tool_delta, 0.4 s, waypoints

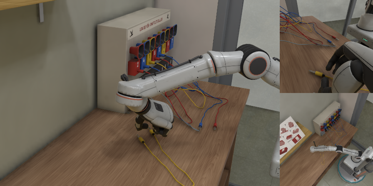R 70 641 1227, -15 87 47, 95 0 30, 11, tips 24 43 154, 25 90 157, 9 61 105, -14 57 93, -30 55 84. Base. Camera 684, 2 37 93, 100 -4 0

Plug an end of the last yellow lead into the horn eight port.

R499517546500501501499t500500500i500500500m500500500r500500500l501500500 B500500500
